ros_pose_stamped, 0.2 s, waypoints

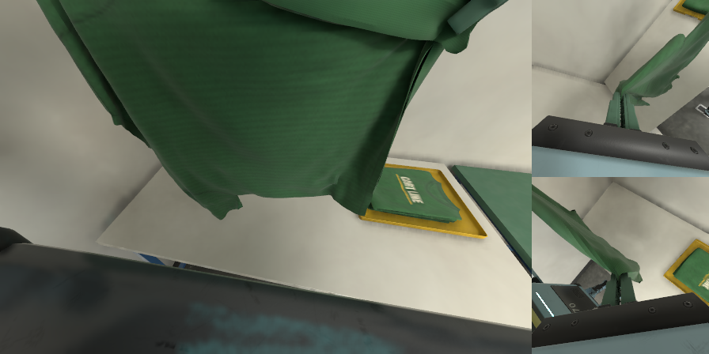R 390 -170 626, 27 49 -83, 77 -62 -12, 4. L 383 365 718, 68 -6 -73, -68 -44 -59, 3. Base. Head 9 46. Camera 92 12 643, 69 11 -72, 15 -99 0
right_pose: {position: {x: 0.3895, y: -0.1702, z: 0.6255}, orientation: {x: -0.871, y: -0.398, z: -0.232, w: 0.173}}
right_gripper: {position: 0.0041}
left_pose: {position: {x: 0.3834, y: 0.3650, z: 0.7177}, orientation: {x: -0.784, y: 0.501, z: -0.325, w: 0.167}}
left_gripper: {position: 0.0035}
base: {forward: 0.0000, left: 0.0000, turn_left: 0.000}
head: {pan: 0.152, tilt: 0.798}

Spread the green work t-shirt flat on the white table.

right_pose: {position: {x: 0.3646, y: -0.1648, z: 0.6247}, orientation: {x: -0.876, y: -0.393, z: -0.220, w: 0.171}}
right_gripper: {position: 0.0048}
left_pose: {position: {x: 0.3586, y: 0.3708, z: 0.7170}, orientation: {x: -0.789, y: 0.504, z: -0.322, w: 0.139}}
left_gripper: {position: 0.0044}
base: {forward: 0.0001, left: 0.0000, turn_left: 0.000}
